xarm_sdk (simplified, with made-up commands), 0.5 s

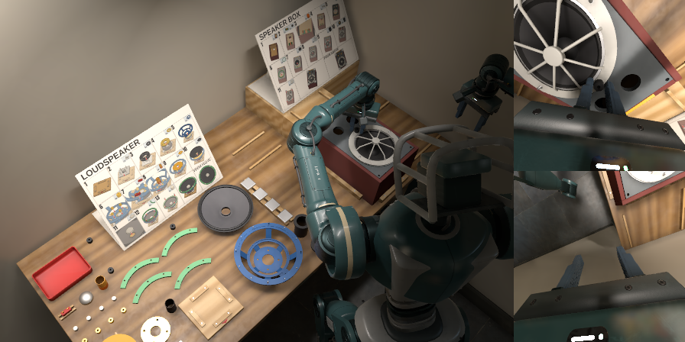R 413 -269 313, -1 -1 -100, 90 44 -1, 62. L 551 17 164, 1 -2 -100, 46 89 -2, 23. Base. Camera -495 493 1430, 58 -7 -81, -13 -99 0
right.set_servo_cartesian([412.6, -268.8, 313.2, -179.2, 0.4, 116.0])
right.set_gripper_position(476)
left.set_servo_cartesian([550.8, 16.6, 164.3, -179.1, 1.1, 152.9])
left.set_gripper_position(178)
base.move(0.0, 0.0, 0.0)

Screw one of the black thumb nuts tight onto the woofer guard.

right.set_servo_cartesian([412.5, -268.8, 313.7, -179.3, 0.4, 116.0])
left.set_servo_cartesian([550.6, 16.5, 164.1, -178.7, -0.4, 217.1])
